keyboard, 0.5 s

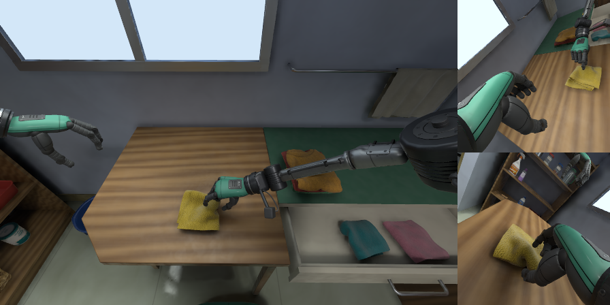R -43 550 308, -42 91 0, -91 -42 1, 32, tips 15 15 124, 15 79 125, 6 44 75, -10 40 66, -21 39 59. L -376 334 335, 26 97 1, -73 20 -65, 60, tips 15 -9 125, 21 -84 125, 4 -84 125, -13 -84 121, -28 -87 109. Base. Head 0 41. Camera 1375, 0 70 71, 100 0 0

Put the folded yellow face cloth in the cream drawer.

R> f4 s2 e1 l15
